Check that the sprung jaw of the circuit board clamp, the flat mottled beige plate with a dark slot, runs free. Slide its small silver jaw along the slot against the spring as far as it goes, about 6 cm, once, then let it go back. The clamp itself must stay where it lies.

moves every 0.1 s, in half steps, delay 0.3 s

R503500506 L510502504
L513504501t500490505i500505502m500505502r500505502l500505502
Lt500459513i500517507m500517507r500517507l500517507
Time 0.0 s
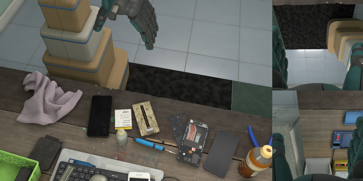C556 R316659375501600500597499476157t500404681i543593684m514593684r486593684l457593684e327619454 L488653411500600501403499524156t500597680i543407683m514407683r486407683l457407683e549608469

Lt500415511i500553513m500553513r500553513l500553513
Lt500381491i500568511m500568511r500568511l500568511
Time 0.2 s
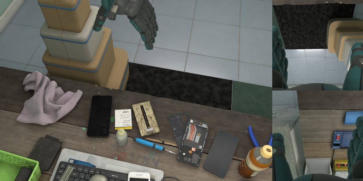C556 R316659375501600501597499476157t500404681i543593684m514593684r486593684l457593684e327619454 L488654411500600501403499524156t500596681i543407684m514407684r486407684l457407684e548608469

Lt500386475i500562505m500562505r500562505l500562505
hold
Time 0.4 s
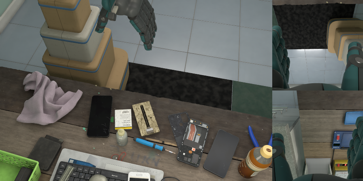C556 R316659375501600501597499476157t500404681i543593684m514593684r486593684l457593684e327619454 L488654411500600501403499524120t500570691i543424690m514424690r486424690l457424690e548608469

Li500511499m500511499r500511499l500511499
Lt500476486m500501500r500501500
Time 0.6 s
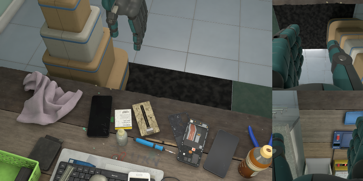C556 R316659375501600501597499476157t500404681i543593684m514593684r486593684l457593684e327619454 L488654411500600501403499524009t500503690i543468697m514468697r486468697l457468697e548608469

Lt500483488i500517490m500514492r500514492l500517490
Lt500500494i500519473m500518474r500518474l500519473
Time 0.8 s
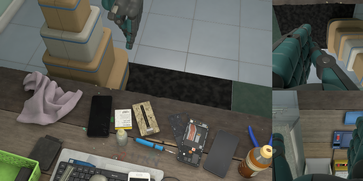C556 R316659375501600501597499476157t500404681i543593684m514593684r486593684l457593684e327619454 L488654411500600501403499524000t500485683i543472697m514472697r486472697l457472697e548608469

Lt500512496i500522453m500521454r500521454l500522453
Lt500515497i500519455m500513454r500513454l500519455
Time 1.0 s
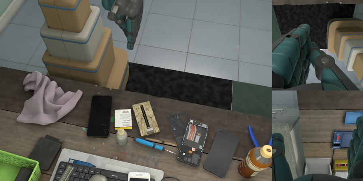C556 R316659375501600501597499476157t500404681i543593684m514593684r486593684l457593684e327619454 L488654411500600501403499524000t500485683i543473697m514473697r486473697l457473697e548608469

Lt500517501i500522462m500517463r500517463l500522462
Lt500517505i500518476m500516477r500516477l500518476
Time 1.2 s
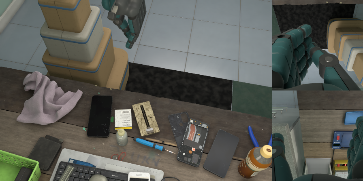C556 R316659375501600501597499476157t500404681i543593684m514593684r486593684l457593684e327619454 L488654411500600501403499524000t500482679i543473684m514473684r486473684l457473684e548608469

Lt500509502m500507488r500507488
Lt500506501i500503494m500500495r500500495l500503494
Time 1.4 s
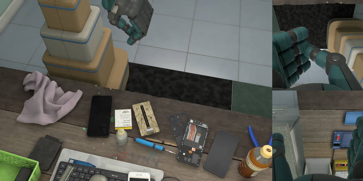C556 R316659375501600501597499476157t500404681i543593684m514593684r486593684l457593684e327619454 L489654411500600501403500524000t500490675i543478662m514478662r486478662l457478662e548608469

L517506491496496502500t500505502i500503494m500501495r500501495l500503494
L527514468492490506500i500503495l500503495
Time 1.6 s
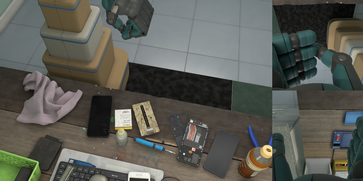C556 R316659375501600501597499476157t500404681i543593684m514593684r486593684l457593684e327619454 L488654411500600501403499524000t500497678i543488651m514488651r486488651l457488651e548608469

L539526443486486509500t500502502m500501498r500501498
L548536427484482512500
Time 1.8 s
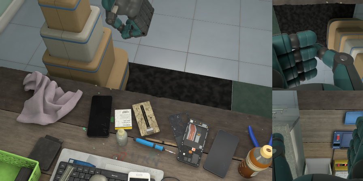C556 R316659375501600501597499476157t500404681i543593684m514593684r486593684l457593684e327619454 L489654409499600499402499522000t500500678i543489647m514489647r486489647l457489647e549608469

L552542417481478512500t500500501
R503500503 L550546416478476512500
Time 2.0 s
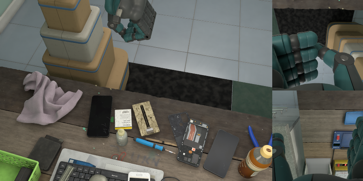C556 R316659375501600501597499476157t500404681i543593684m514593684r486593684l457593684e327619454 L492656403496600496402497518000t500501679i543490646m514490646r486490646l457490646e550606470

L549550417478476512500
L547554419478478512500t500499501m500501500r500501500
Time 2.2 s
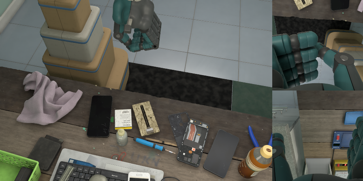C556 R316659375501600501597499476157t500404681i543593684m514593684r486593684l457593684e327619454 L497661394492599490401493510000t500502680i543490645m514490645r486490645l457490645e550607471

L546558420479478511500
L543562423479476511500
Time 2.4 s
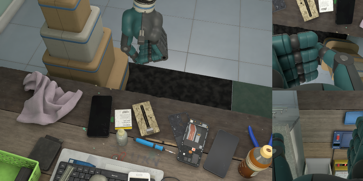C556 R316659375501600501597499476157t500404681i543593684m514593684r486593684l457593684e326619454 L501666384489598482401489502000t500501680i543490645m514490645r486490645l457490645e549610472

L537558436481478509500t500499500
L529548451483484506500
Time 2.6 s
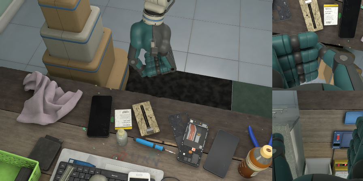C556 R316659375501600501597499476157t500404681i543593684m514593684r486593684l457593684e326619454 L506672375487596475401485495000t500501681i543490645m514490645r486490645l457490645e546615471

L519532471487490505500
L509516490
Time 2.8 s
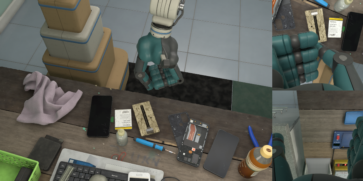C556 R316659375501600501597499476157t500404681i543593684m514593684r486593684l457593684e326619454 L511679366485593466403479486000t500501681i543490645m514490645r486490645l457490645e543619471

hold
hold
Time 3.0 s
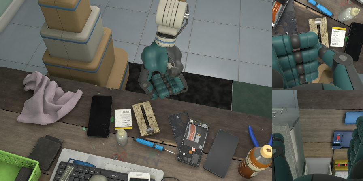C556 R316659375501600501597499476157t500404681i543593684m514593684r486593684l457593684e326619454 L512681363484592463404477484000t500501681i543490645m514490645r486490645l457490645e542622471

hold
hold
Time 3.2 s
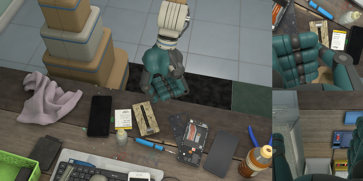C556 R316659375501600501597499476157t500404681i543593684m514593684r486593684l457593684e326619454 L512682363485591462404477484000t500501681i543490645m514490645r486490645l457490645e542622471

L504504501
L506504503
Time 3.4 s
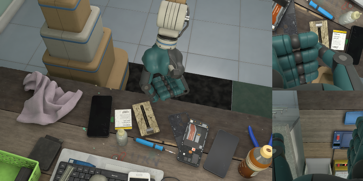C556 R316659375501600501597499476157t500404681i543593684m514593684r486593684l457593684e326619454 L512682363485591462404477484000t500501681i543490645m514490645r486490645l457490645e542622471

hold
hold
L503504497
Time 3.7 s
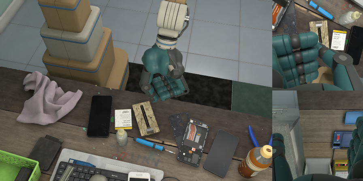C556 R316659375501600501597499476157t500404681i543593684m514593684r486593684l457593684e326619454 L512682363485591462404478484000t500501681i543490645m514490645r486490645l457490645e542622471

L498518476
L492536452
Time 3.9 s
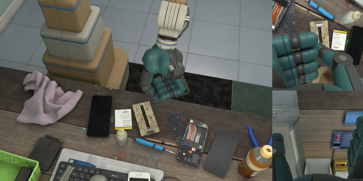C556 R316659375501600501597499476157t500404681i543593684m514593684r486593684l457593684e326619454 L512682363485591462404477484000t500501681i543490645m514490645r486490645l457490645e542622471

L487552437
L487558437
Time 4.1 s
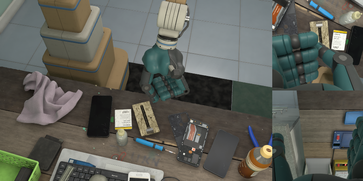C556 R316659375501600501597499476157t500404681i543593684m514593684r486593684l457593684e326619454 L512683361485591462404477484000t500501681i543490645m514490645r486490645l457490645e540624469

L491558454
L496554475
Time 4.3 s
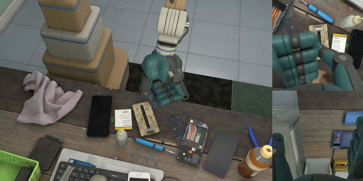C556 R316659375501600501597499476157t500404681i543593684m514593684r486593684l457593684e327619454 L511687356484591462404477484000t500501681i543490645m514490645r486490645l457490645e533628463

L500542492
L501530501
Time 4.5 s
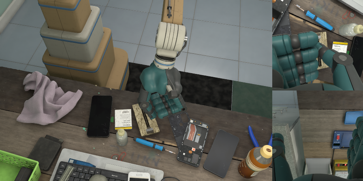C556 R316659375501600501597499476157t500404681i543593684m514593684r486593684l457593684e327619454 L509693349484591463404477485000t500501681i543490645m514490645r486490645l457490645e526631457

L505526507
L508528510
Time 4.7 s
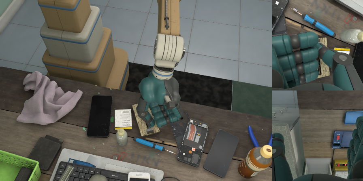C556 R316659375501600501597499476157t500404681i543593684m514593684r486593684l457593684e326619454 L509699347484591463404477485000t500501681i543490645m514490645r486490645l457490645e523633456

L512538514
L514546518
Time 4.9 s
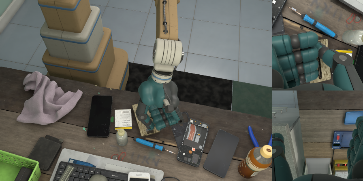C556 R316659375501600501597499476157t500404681i543593684m514593684r486593684l457593684e326619454 L508700347484591462404477485000t500500680i543491645m514490645r486490645l457490645e523634456

L512548525
L510548534
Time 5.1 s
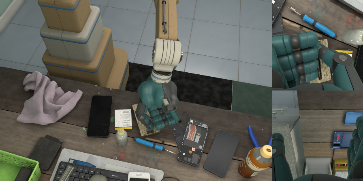C556 R316659376501600501597499476157t500404681i543593684m514593684r486593684l457593684e327619454 L508700347484591461404477485000t500499680i543490645m514490645r486490645l457490645e523634456

L509550543
L508550551
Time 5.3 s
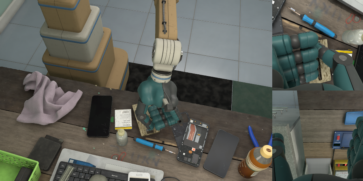C556 R316659375501600501597499476157t500404681i543593684m514593684r486593684l457593684e327618454 L508700347484590459404476486000t500499679i543490645m514490645r486490645l457490645e523634457

L508552556t500502502
L508552556
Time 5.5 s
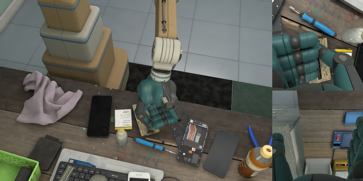C556 R316659375501600501597499476157t500404681i543593684m514593684r486593684l457593684e327618454 L507700349484590459404476486000t500499679i543490645m514490645r486490645l457490645e524635460

L508554556
L508554553t500501503
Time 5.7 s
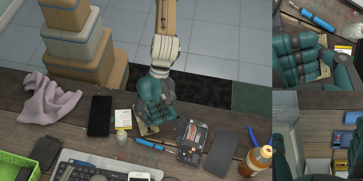C556 R316659375501600501597499476157t500404681i543593684m514593684r486593684l457593684e327618454 L507700352484590459404476486000t500499679i543490645m514490645r486490645l457491645e526636464

L509554549
L512554543t500502503
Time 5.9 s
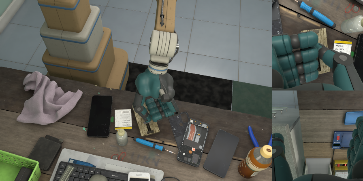C556 R316659375501600501597499476157t500404681i543593684m514593684r486593684l457593684e327618454 L506700356484590458404476486000t500499679i543490645m514490645r486490645l457490645e528636467

L513554536
L514554532
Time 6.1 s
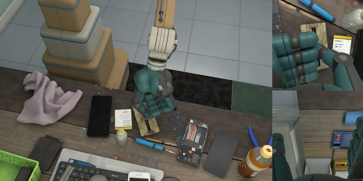C556 R316659375501600501597499476157t500404681i543593684m514593684r486593684l457593684e327618453 L505700359484589458404476486000t500499680i543490645m514490645r486490645l457491645e529636470

Lt500503503
hold
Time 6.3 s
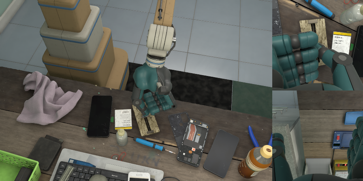C556 R316659375501600501597499476157t500404681i543593684m514593684r486593684l457593684e327618453 L504700361484589458404476486000t500499680i543490645m514490645r486490645l457490645e530636472

hold
L518554513
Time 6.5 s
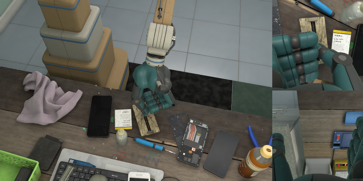C556 R316659375501600501597499476157t500404681i543593684m514593684r486593684l457593684e327618453 L504700362484589458404476486000t500499680i543490645m514490645r486490645l457490645e530636472

L520556502
L522554488
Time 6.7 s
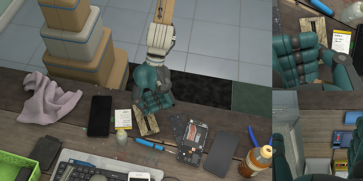C556 R316659375501600501597499476157t500404681i543593684m514593684r486593684l457593684e327618454 L504700362484589458404476486000t500499681i543491645m514490645r486491645l457490645e530636472

L523554481t500503502
L524552476
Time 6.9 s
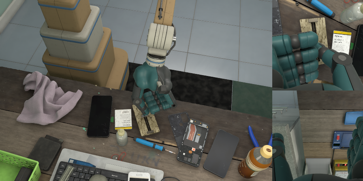C556 R316659375501600500597499476157t500404681i543593684m514593684r486593684l457593684e327618454 L505700359484589458404476486000t500499681i543490645m514490645r486490645l457490645e529636470

L523550478
L519542479t500503502
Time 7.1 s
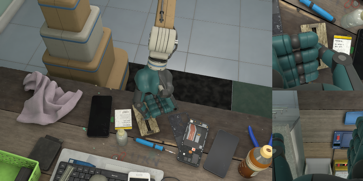C556 R316659375501600500597499476157t500404681i543593684m514593684r486593684l457593684e327618453 L506700355484590459404476486000t500500681i543490645m514490645r486490645l457490645e527636465

L513534485
L510522492
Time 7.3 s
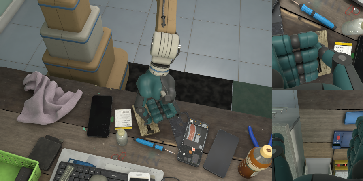C556 R316659375501600500597499476157t500404681i543593684m514593684r486593684l457593684e327618453 L508700350483590459404476486000t500500681i543490645m514490645r486490645l457490645e525635461

L504510498
L504490501
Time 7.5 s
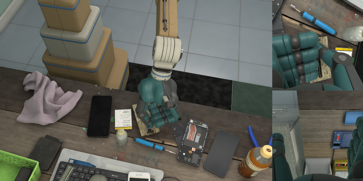C556 R316659375501600501597499476157t500404681i543593684m514593684r486593684l457593684e327618454 L509700347484590461404476485000t500500681i543490645m514490645r486490645l457490645e523634457

L503466503t500502501
L501438511t500500499
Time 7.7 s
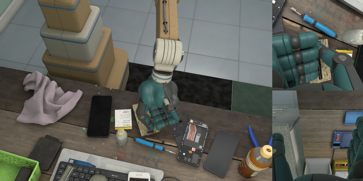C556 R316659375501600501597499476157t500404681i543593684m514593684r486593684l457593684e327619454 L509700347484591462404477485000t500501681i543490645m514490645r486490645l457490645e523634456

R503500506 L497424524t500498499
L494420546t500498498
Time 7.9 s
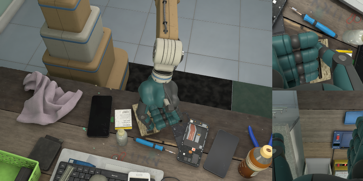C556 R316659375501600501597499476157t500404681i543593684m514593684r486593684l457593684e327619454 L509697347485591462404477484000t500502682i543490645m514490645r486490645l457490645e524633456

L490424561
L487440567t500499499
